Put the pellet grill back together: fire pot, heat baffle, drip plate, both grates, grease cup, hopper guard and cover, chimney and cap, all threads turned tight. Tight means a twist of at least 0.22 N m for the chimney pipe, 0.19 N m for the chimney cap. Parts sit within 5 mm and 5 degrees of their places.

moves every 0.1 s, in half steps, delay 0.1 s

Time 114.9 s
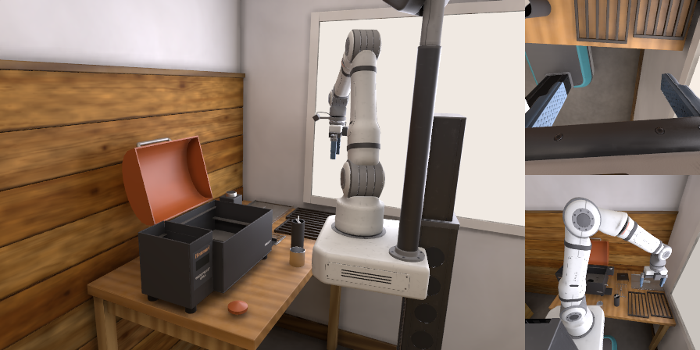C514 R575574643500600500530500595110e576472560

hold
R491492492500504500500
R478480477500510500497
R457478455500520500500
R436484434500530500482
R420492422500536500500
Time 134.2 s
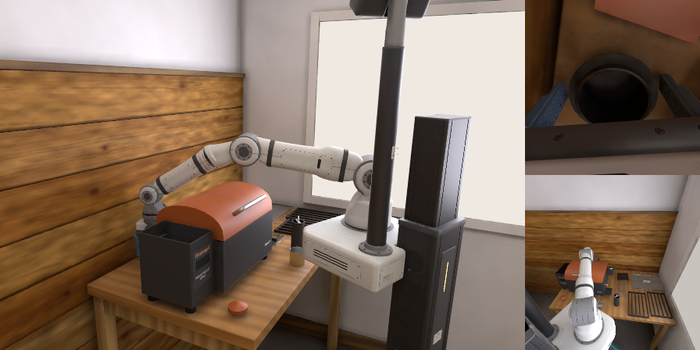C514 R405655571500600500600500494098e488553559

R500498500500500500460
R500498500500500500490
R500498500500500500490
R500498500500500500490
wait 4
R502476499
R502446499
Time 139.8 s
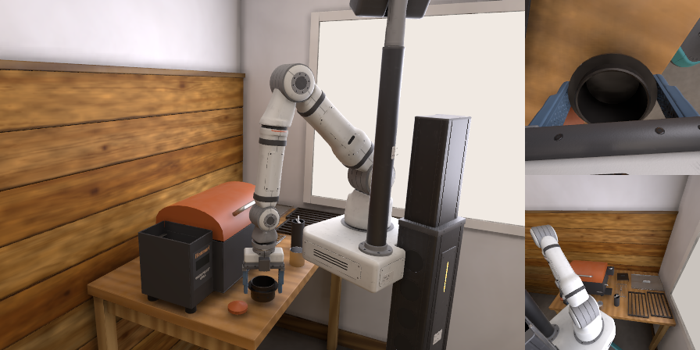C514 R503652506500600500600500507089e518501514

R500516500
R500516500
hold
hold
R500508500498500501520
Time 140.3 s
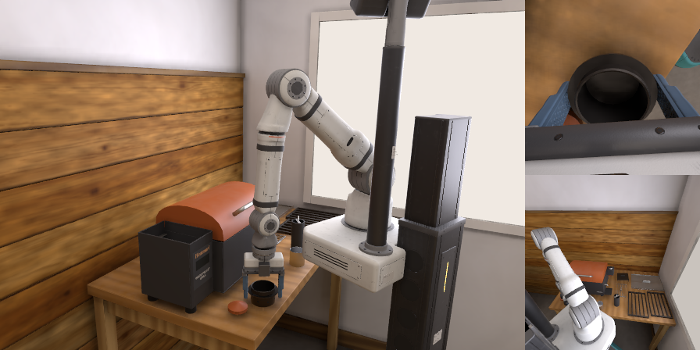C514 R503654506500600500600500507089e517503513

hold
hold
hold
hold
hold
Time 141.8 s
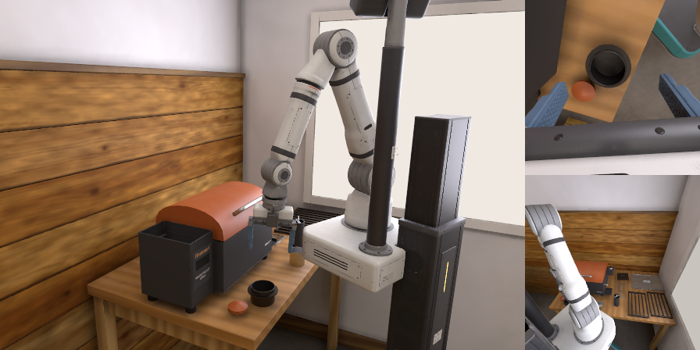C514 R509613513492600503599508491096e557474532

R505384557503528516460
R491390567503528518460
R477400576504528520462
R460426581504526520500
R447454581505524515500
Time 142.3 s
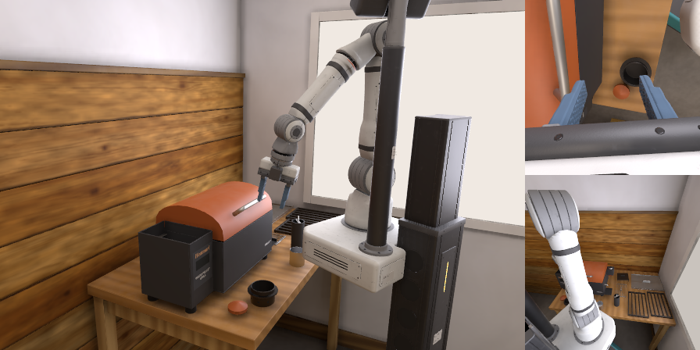C514 R505586531476597508591525468051e587469545

R450484563505518511500
R462504541504512507500
R481510518
hold
R498500501
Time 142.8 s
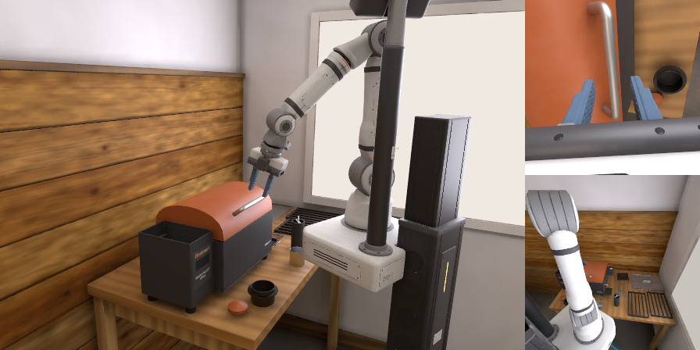C514 R497585541472595513586530460040e584469544

hold
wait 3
R500502500
hold
hold
hold
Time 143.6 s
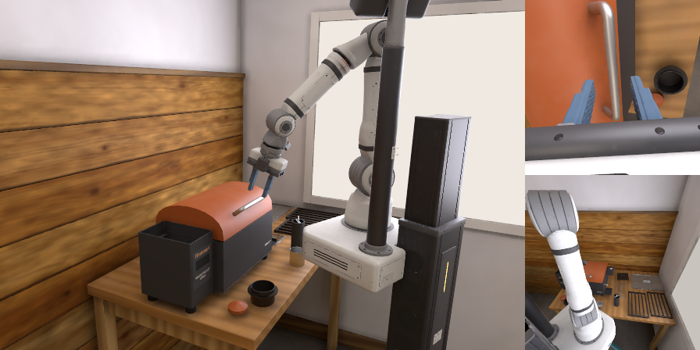C514 R497585541472595513586531460040e584469544

R497514503
R491530505
R489538505
R492538507501502502500
R494534506
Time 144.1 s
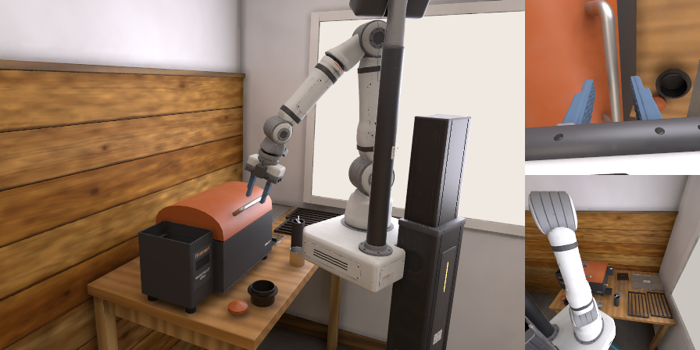C514 R495592542472595513586531459040e576469543

R493528504
R495516504
hold
R500500500
R500500500500500500469
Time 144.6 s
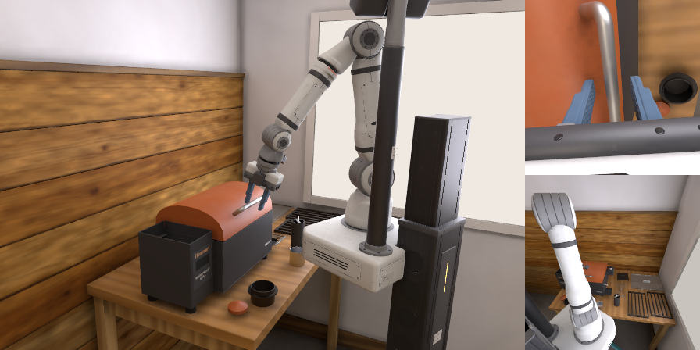C514 R494596543472595513586531459040e571470543

hold
hold
hold
hold
hold
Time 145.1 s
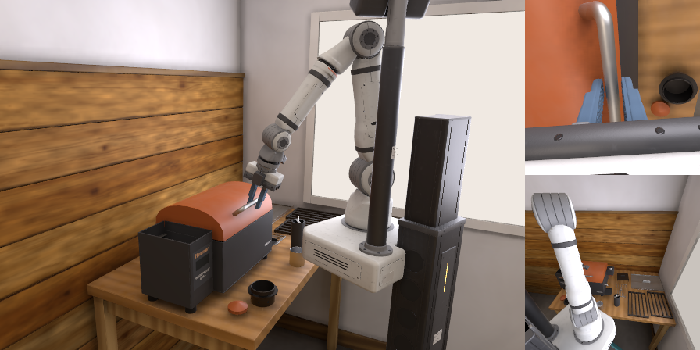C514 R494596543471595513586531459014e571470543

hold
hold
R501500498500500500495
hold
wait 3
R496480501
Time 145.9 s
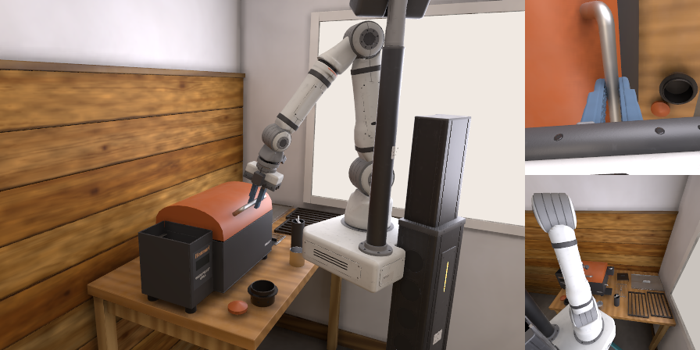C514 R494596543471595513586532459014e571470543

R489458505
R478432511
R469420516
R462416518
R456418522
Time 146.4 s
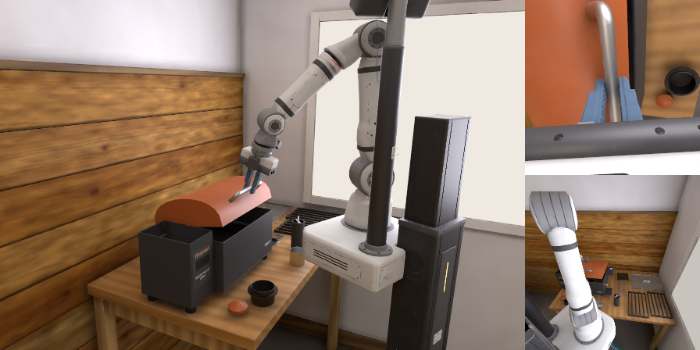C514 R488581545473595513586530459014e579469544

R451422523
R446426527
R440430529
R435436532
R431442534
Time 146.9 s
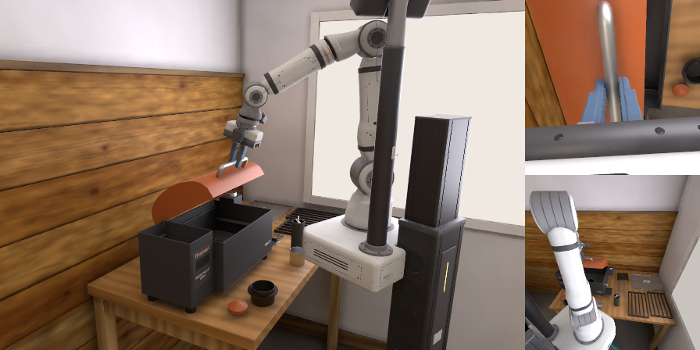C514 R475562552473595513586530459014e576469545

R427448535501500502500
R424454538
R422462538
R420468539
R418474540
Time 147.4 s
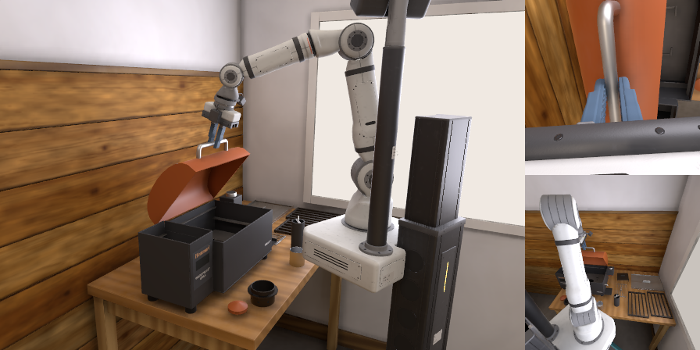C514 R456550561473595513586530459014e562472546

R416480540
R416486540
R416492540
R416498540
R416504540
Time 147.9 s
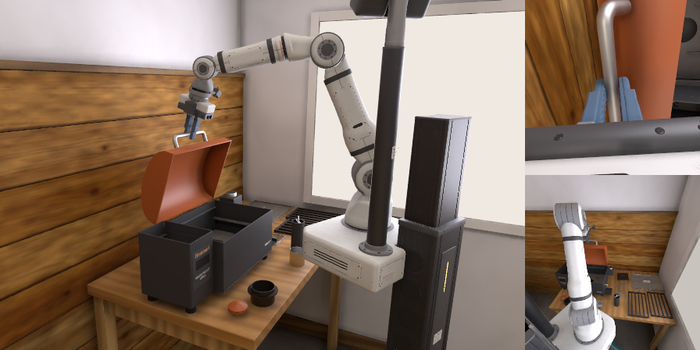C514 R434546571473595513586530459014e542479551

R418508540
R420516539
R425520535
R440520529501498502505
R454516522501498502504
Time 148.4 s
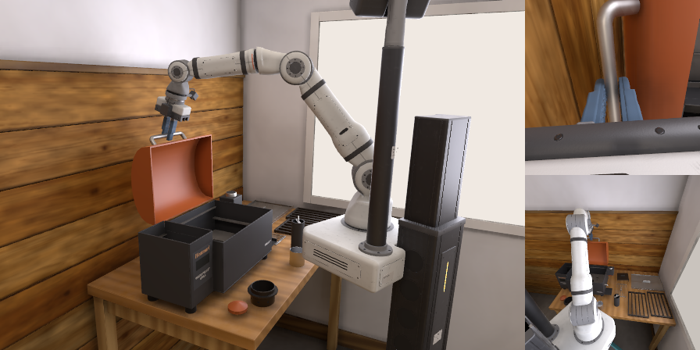C514 R416550580473595513586531459014e526489555

R467512514
R472512513
R476512511
R476512509
R478512509
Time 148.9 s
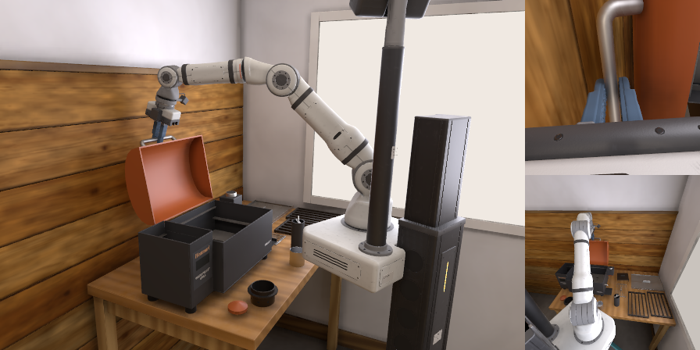C514 R407554584472595513586531459014e516498558

R481510508
R490504503
hold
hold
R499498498500498500526
hold
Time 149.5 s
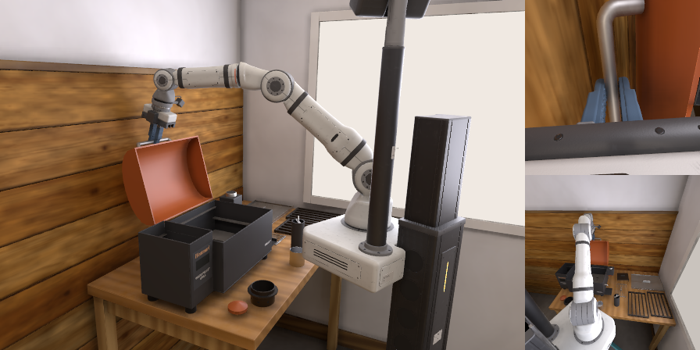C514 R404556586472595513586531459014e512503560

hold
hold
hold
hold
R502496499
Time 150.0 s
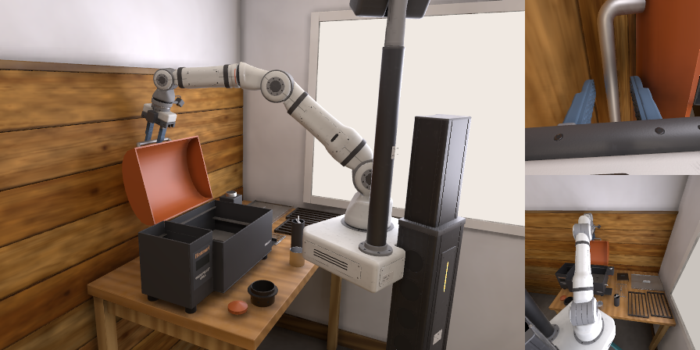C514 R404556586472595513586531459040e512503560

R508476498
R515454493
R516444491
R519450488
R534462475499498496500
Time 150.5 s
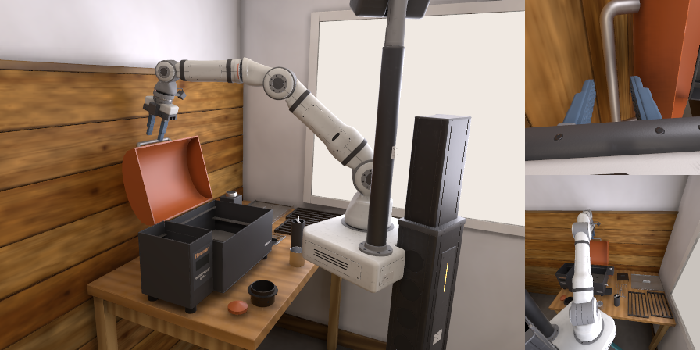C514 R406547584472595513586531459040e515499559

R556474458496494495506
R578494439496490493500
R591514428495488491513
R594534425495488491500
R592546426497488490508
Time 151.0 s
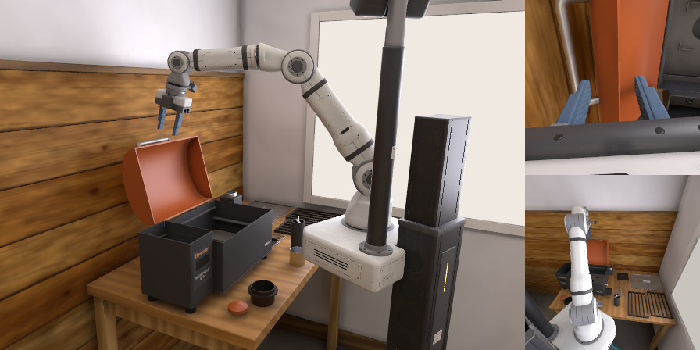C514 R425545570476597508590525465054e533484552

R589554429497488490500
R585560430497488490507
R584566433497488490500
R582570433497488490507
R578572434497490490500
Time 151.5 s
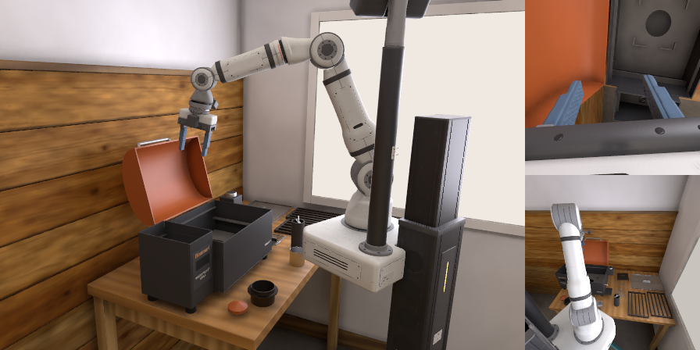C514 R449561552483598504595517475073e549476546

R578572434498490492506
R576574435498488492500
R576576435498488492500
R574578436498488492500
R573578438498488492500
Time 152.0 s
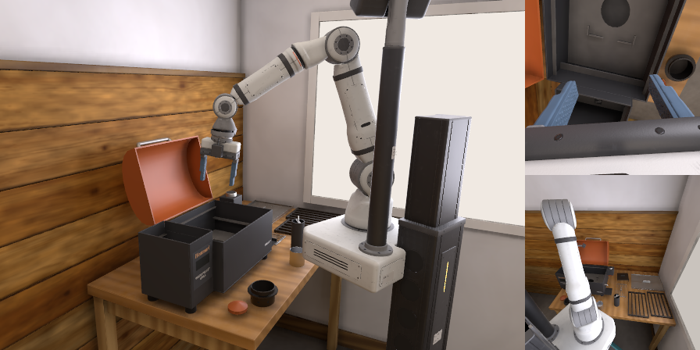C514 R468579536489599502598511484082e555474542

R573578438498486492500
R573578436500486494500
R571580437500488494500
R569584439498488494500
R564590443498488494500
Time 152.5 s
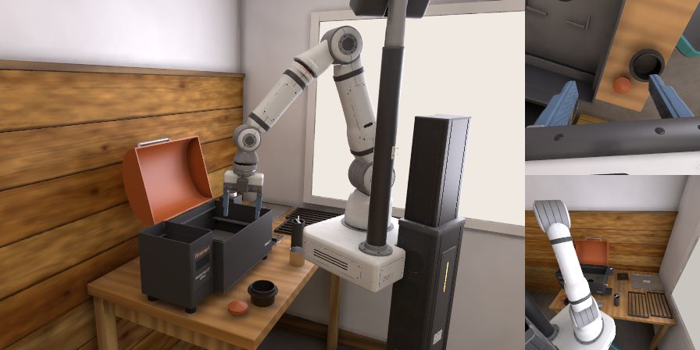C514 R489602518495600501600505497082e552475534

R560592448498488494500
R548594458498490494500
R534592469499492496500
R518574482
R508552493
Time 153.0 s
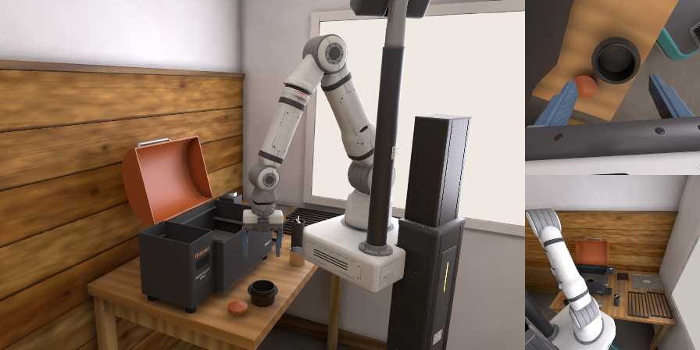C514 R503627507500600500600500507082e537484523

R504526499500500500500
hold
hold
hold
hold
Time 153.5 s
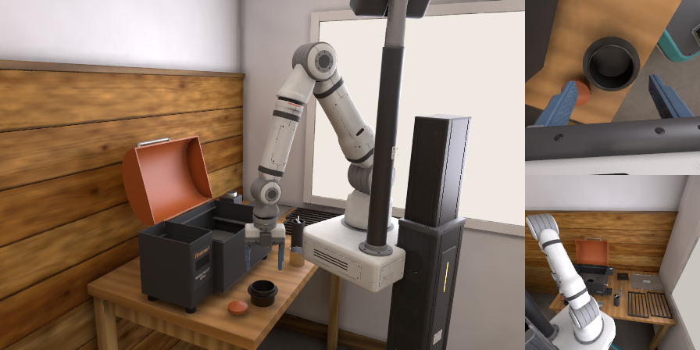C514 R503632506500600500600500507082e534486521

hold
R498524501
R496550499500498500500
R494564500
R498560499
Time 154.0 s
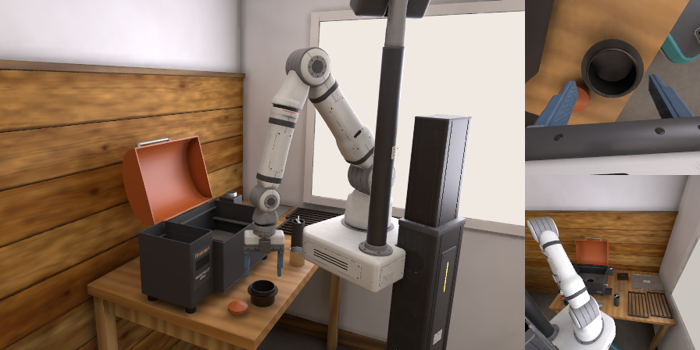C514 R502641506500600500600500507082e527492518

R500546500
R500532500
R500516500
hold
R500500500500500500460
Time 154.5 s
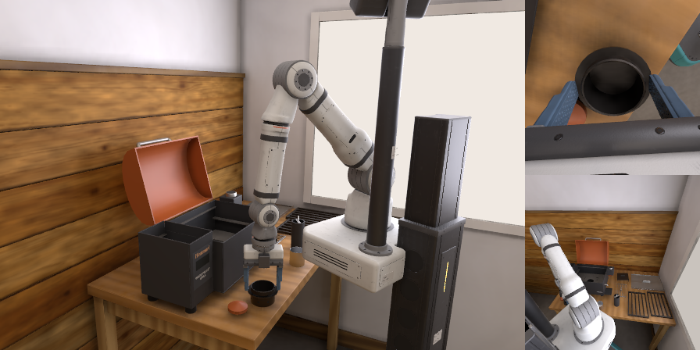C514 R502648506500600500600500507082e521498515

R500500500500500500460
R500500500500500500460
R500500500500500500460
R500500500500500500490
R500500500500500500490
R500500500500500500490
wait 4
R500476500
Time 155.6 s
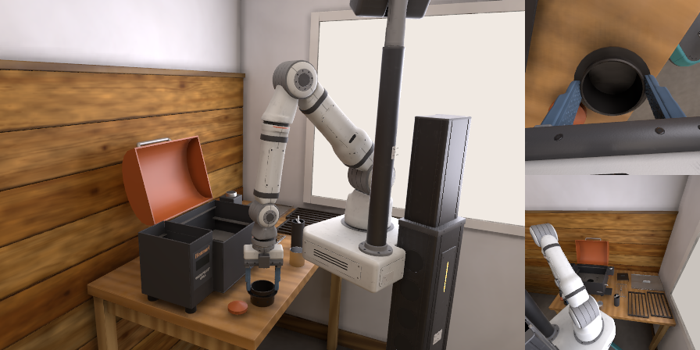C514 R502648506500600500600500507071e521498515

R500448500
R499414504
R497388509
R492374515500498500500
R489374524500496500500
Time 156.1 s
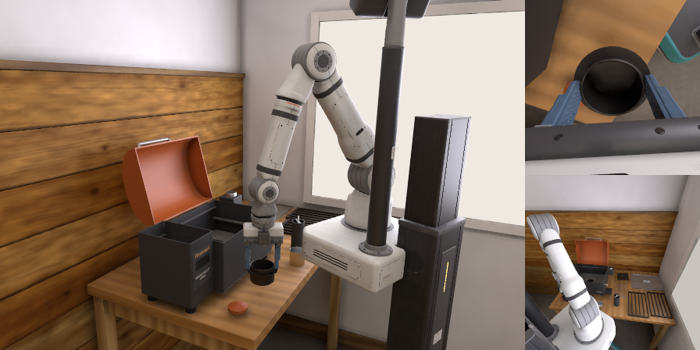C514 R502628508500600500600500508071e534486522

R481380539500494500500
R471386555500490500500
R454402570500490500500
R439424581500490500500
R425458590500488500500
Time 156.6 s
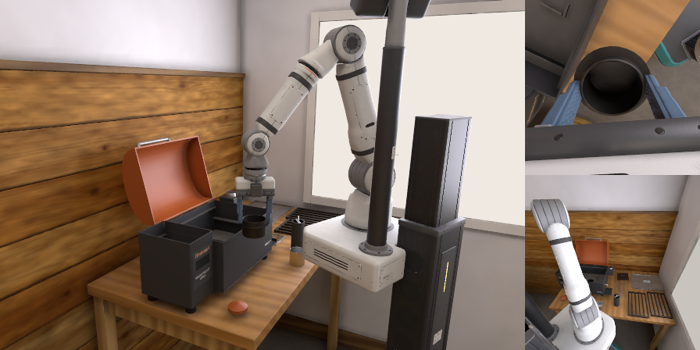C514 R494599521500600500599500515071e556473536

R416490595502488499500
R416524595502488501500
R421550591502488501500
R431572584501488502500
R439588575500486500500
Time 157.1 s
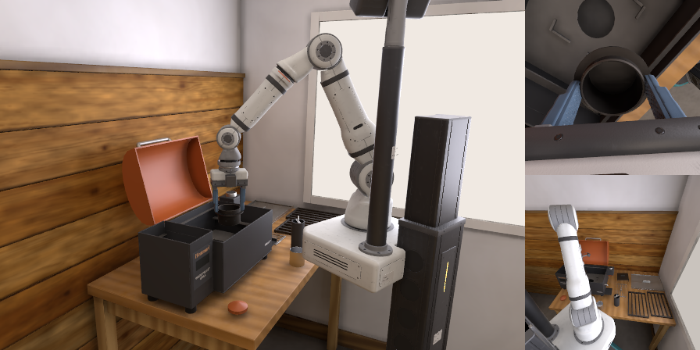C514 R473602545500600500597500526071e543478544

R455600560500488500500
R469602541501492502500
R484584522501496502500
R493560511
R497532503
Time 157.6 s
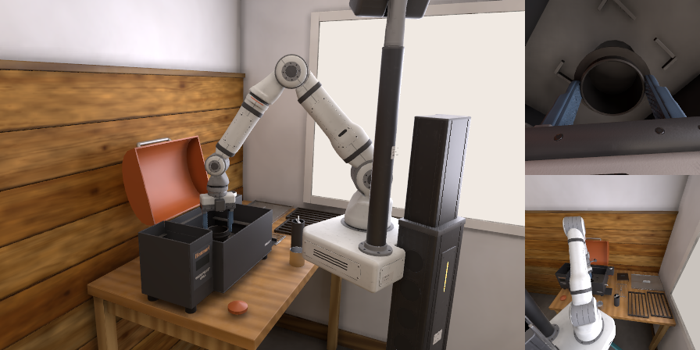C514 R464627556500600500594500533071e520494551

hold
hold
R502498499
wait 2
R504502499
R506506500502498499500
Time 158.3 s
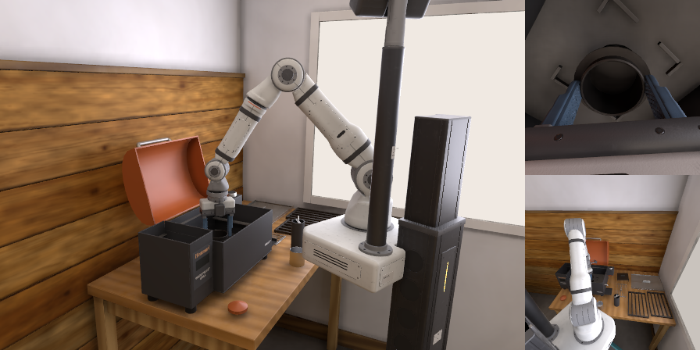C514 R464629556500600500594500533071e519495551

R504512501
R502516499
R500520500
R500518500
R500510500
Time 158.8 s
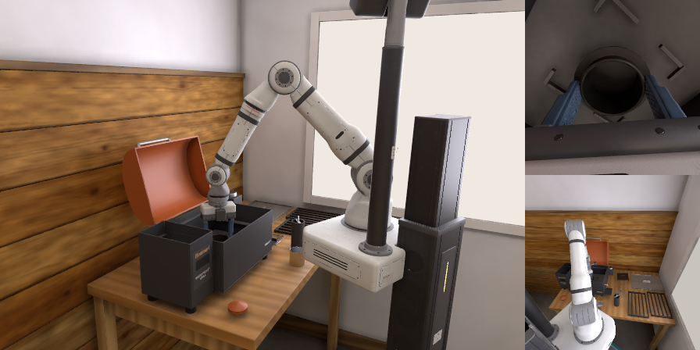C514 R464634556500600501594500534071e516497552

hold
hold
hold
R500512500
R500526500
R500530500
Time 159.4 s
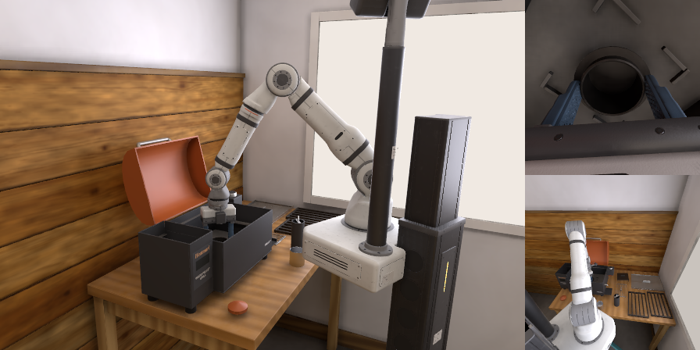C514 R464637556500600501594500534071e514499552

R502526499500500500520
R502516499
hold
hold
R501500502
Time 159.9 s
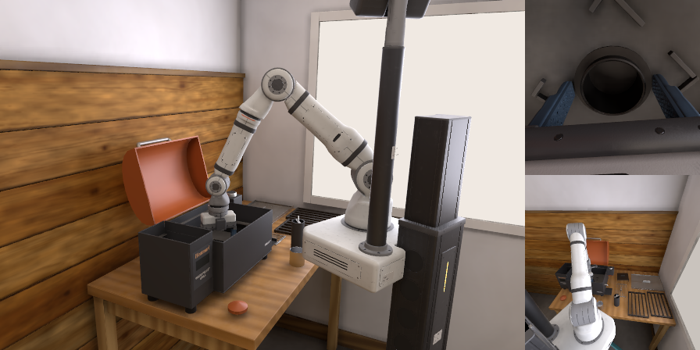C514 R464641556500600501594500534091e512502552

hold
R500496500
R500474500
R501450502
R500432513500488500500
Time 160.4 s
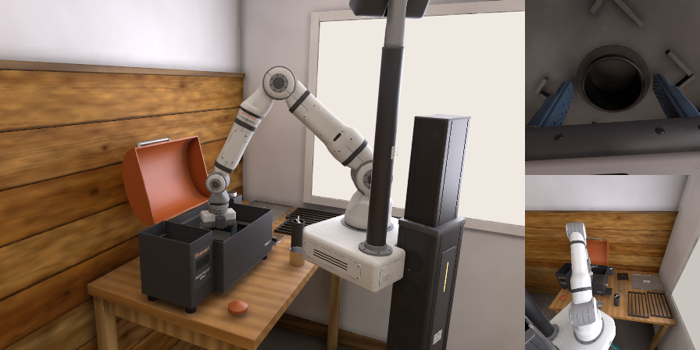C514 R464636557500600501594500534091e515498552

R497426526500474500500
R494426548502456501500
R491428566502442501493
R490432576502436501500
R491438580502434501482
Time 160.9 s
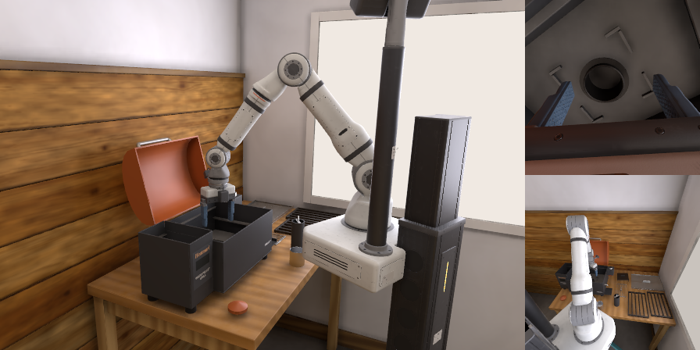C514 R462617570498600501572500570091e526489557

R492442584503432503500
R493446588503430503479
R494448592503430503500
R495454594503430503483
R496464597503432503500
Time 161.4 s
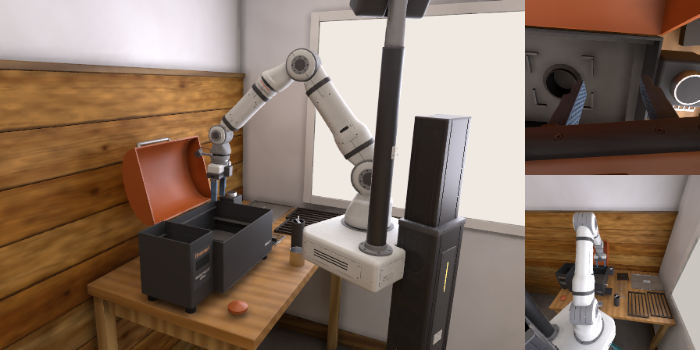C514 R460603592494600501522500597058e532487564

R499476601501432502483
R502492602500430500500
R504506601502430499500
R506520596503432497500
R508532594503432497500
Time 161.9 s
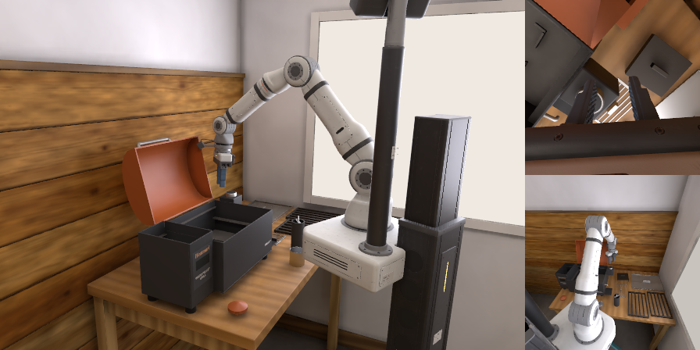C514 R460601621495600497454500589036e530493580

R508546588503430497500
R510558583505430496500
R511572576505434496500
R508584569505440496500
R506592553506452498500
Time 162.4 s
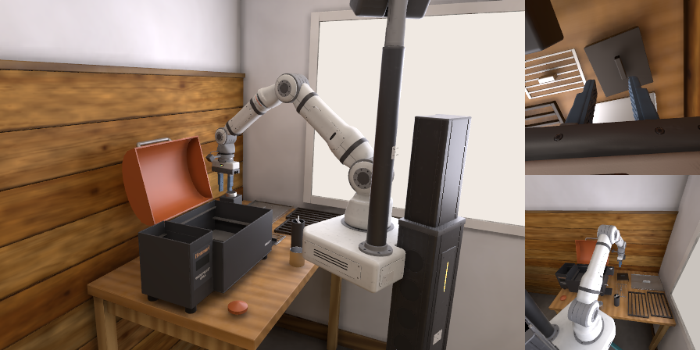C514 R462616641499600498414501551036e525505592

R504588534504468499500
R503570518502482501500
R500550506
R500524500
R499506498502500499500
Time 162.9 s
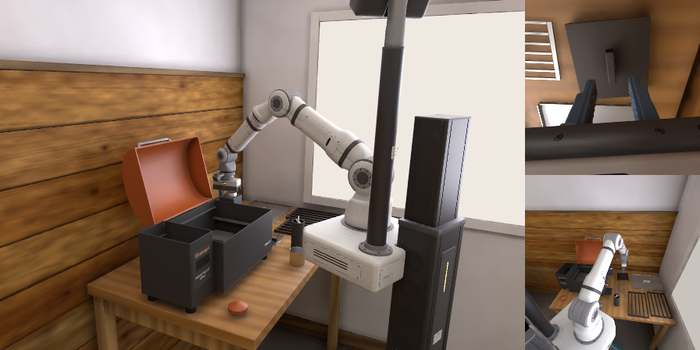C514 R463635647500600500405500531036e520518601

hold
hold
hold
hold
R504524499
R505550496498500501500
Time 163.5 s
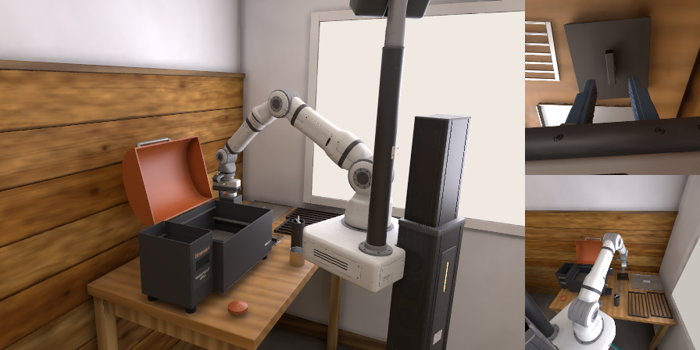C514 R463636647500600501405500531036e519519601

R503562497
R502558499
R500546500
R500530500
R500514500
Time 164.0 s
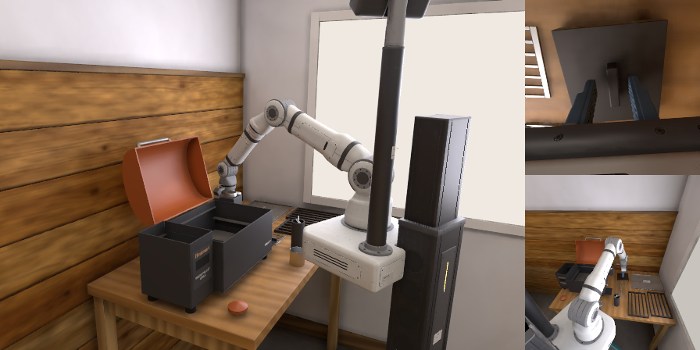C514 R463650647500600499405500531036e516527604

hold
hold
R500500500500500500464
hold
hold
hold
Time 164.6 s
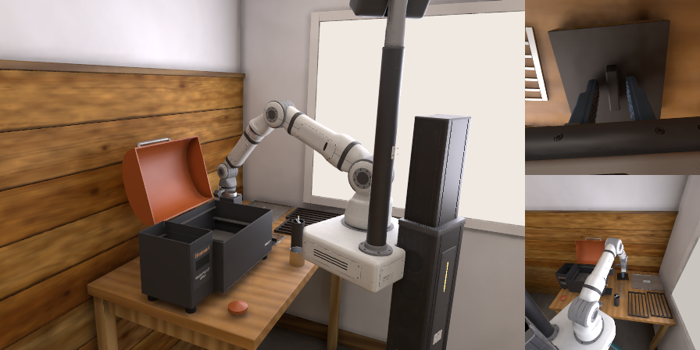C514 R463651647500600500405500531022e516528604

hold
hold
hold
hold
R501476498
R501448498
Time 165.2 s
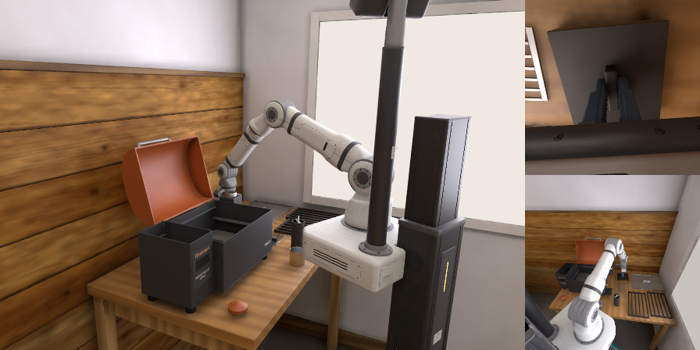C514 R464650647500600499405500531012e516527603

R500408500
R503382497502500499500
R506370494
R510368491502498499500
R516370485504496499500
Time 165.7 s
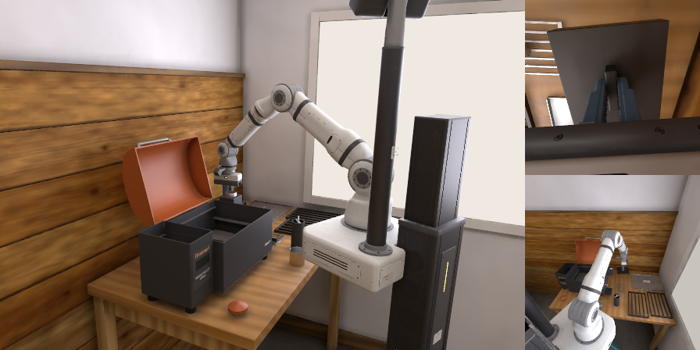C514 R464624646500600500405500531012e522513598

R522370475506496498500
R528378456506496498500
R534392440508496498500
R533414415508498498500
R524436394
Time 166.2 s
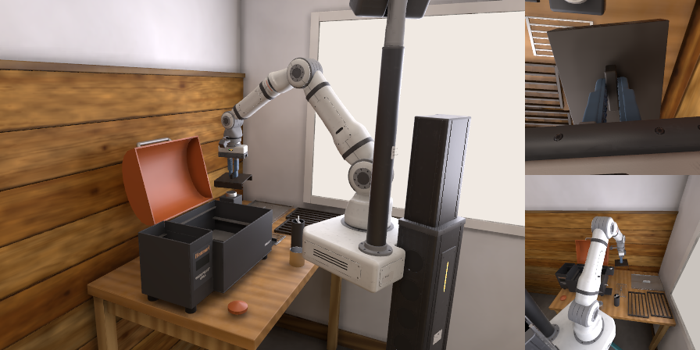C514 R471594635502600506404500528012e535492584

R513464379502504499500
R503486374499508498500
R492502371499508498500
R484514373500508500500
R481526374498508501500
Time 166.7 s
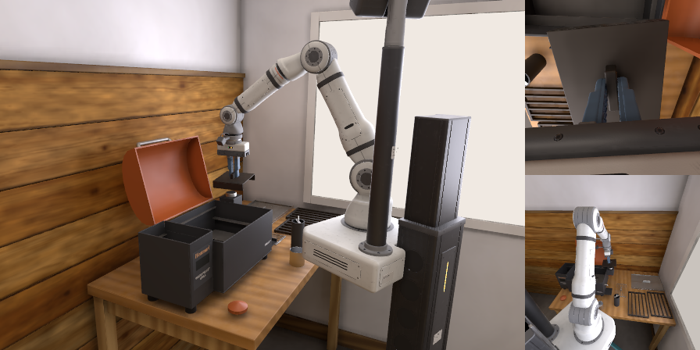C514 R473589599503600508406500533012e543480563

R477538377496508501500
R475548382494508502500
R474558387494508502500
R474572395493508504500
R475584405493506504500
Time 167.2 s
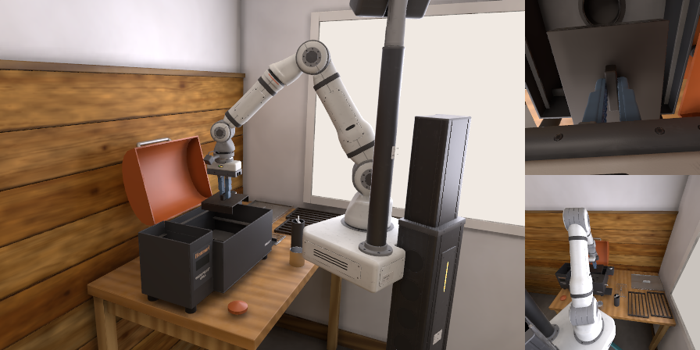C514 R467603569502600504408500540012e535483554

R482592426492506502500
R486594448494504502500
R491578471
R497556489
R501528496
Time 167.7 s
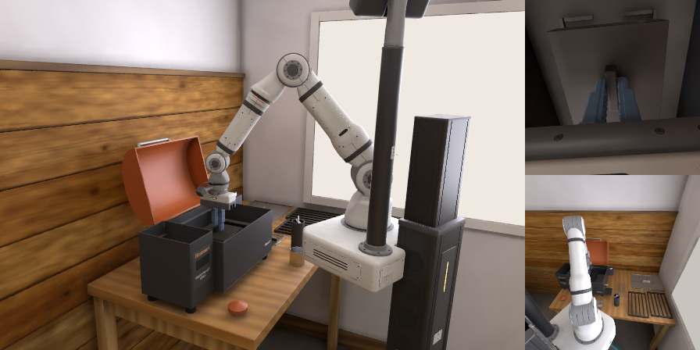C514 R464625556500600500410500543012e521492551

hold
hold
R500496500
hold
R498500501498500499500
R498506501
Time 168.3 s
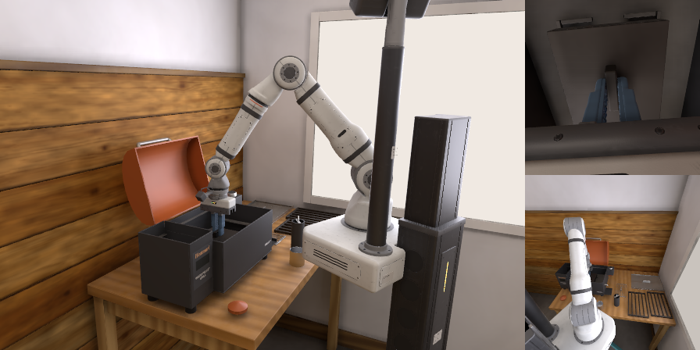C514 R464627556500600500410500543012e520493551

R498516501
R499526498
R499528498
R500526500
R501512502
